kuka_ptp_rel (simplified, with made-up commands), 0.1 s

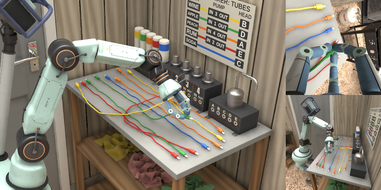R joints 16 4 90 -45 55 142, 512 -289 122, 18 -70 -69, -75 -55 36, 10, tips 0 -12 146, 9 5 144, -14 9 147. Torso joints 20. Base. Camera -453 -1343 975, 51 71 -48, 82 -58 1

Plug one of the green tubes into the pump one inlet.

PTP_REL {A1 -1.43, A2 -1.76, A3 0.78, A4 0.77, A5 -0.90, A6 -2.90}
GRIP(0.0)
SET_index({index_x -1.2, index_y -0.7, index_z -0.6})
SET_middle({middle_x 1.5, middle_y -0.5, middle_z -1.0})
